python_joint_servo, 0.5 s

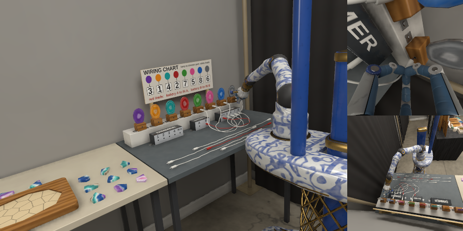R joints 52 65 33 61 -41 16 45, 721 -425 927, 68 -27 -68, 28 -76 59, 0, tips 0 -8 133, 5 3 131, -7 7 134. Torso joints 543. Base. Camera -491 943 1347, 81 -52 -26, -56 -82 -11
arm.servo_j([0.906, 1.133, 0.583, 1.062, -0.719, 0.282, 0.792])
arm.gripper.move(0.000)
arm.move_thumb(0.000, -0.008, 0.133)
arm.move_index(0.005, 0.003, 0.131)
arm.move_middle(-0.007, 0.007, 0.134)
torso.move(0.543)
base.move(0.000, 0.000, 0.000)

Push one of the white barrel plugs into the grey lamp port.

arm.servo_j([0.882, 1.164, 0.592, 0.997, -0.714, 0.313, 0.777])
arm.gripper.move(0.010)
arm.move_thumb(0.000, 0.010, 0.119)
arm.move_index(-0.013, -0.007, 0.114)
arm.move_middle(0.015, -0.008, 0.111)
base.move(0.000, 0.000, -0.001)
